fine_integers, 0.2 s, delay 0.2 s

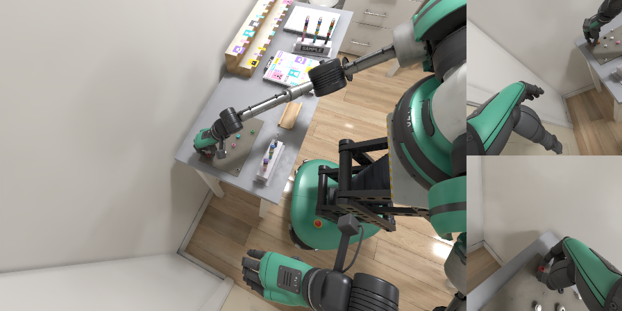R 635 49 823, -1 10 -100, 100 9 0, 1, tips 15 35 125, 16 60 125, 6 44 70, -10 40 62, -21 39 56. L 356 347 1016, 0 0 -100, -100 0 0, 96, tips 15 12 123, 21 -106 124, 4 -106 125, -13 -107 122, -28 -104 102. Base. Camera 405 320 1537, 17 -36 -92, -97 -22 -10
63533,4923,82338,-20679,-22674,-1052,149,1487,3525,12462,1594,5987,12545,631,4360,6985,-1000,3957,6220,-2098,3947,5590,35564,34710,101649,22210,-22211,-4,9600,1503,1199,12308,2111,-10567,12423,401,-10621,12530,-1256,-10690,12154,-2817,-10437,10222,0,0,0

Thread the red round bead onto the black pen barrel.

60819,4066,86724,-20588,-22773,-1088,0,1566,4243,12276,1687,5316,12352,631,4360,6685,-1000,4057,6020,-2098,4047,5390,35554,34698,101668,22212,-22214,-2,9600,1503,1199,12308,2111,-10567,12423,401,-10621,12530,-1256,-10690,12154,-2817,-10437,10222,6,4,1
